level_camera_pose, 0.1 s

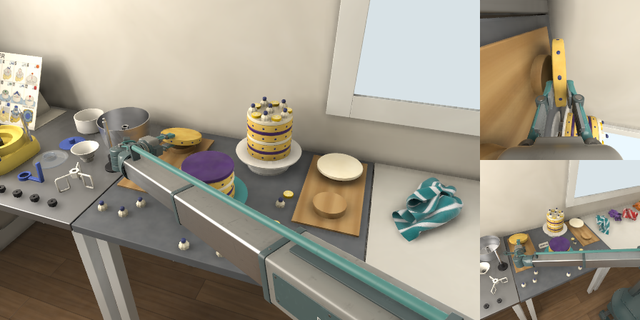R -260 675 1140, 49 22 84, 11 -97 19, 21. Base. Camera 1523, -1 56 83, 100 1 0
R435669535549522584511403519021 B500500500

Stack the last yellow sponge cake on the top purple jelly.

R435667535549522585511402519020
